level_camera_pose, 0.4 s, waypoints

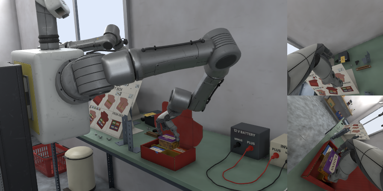R 89 477 1278, 21 96 19, -66 0 75, 53, tips 11 4 134, 17 97 136, 7 48 68, -11 47 60. L -91 219 1668, 0 100 0, -57 0 -82, 57, tips 10 -1 134, 16 -101 136, 7 -47 80, -11 -43 71. Base. Camera 613, -1 22 98, 100 5 0
R522619569521596519434500575053t500500500i500500500m500500500r500500500 L477555667500600500443500418057t500500500i500500500m500500500r500500500 B500500500

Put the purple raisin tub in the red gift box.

R522630570521596517435501576038t501513501i500487500 L477555667500600499443499418057r500499499
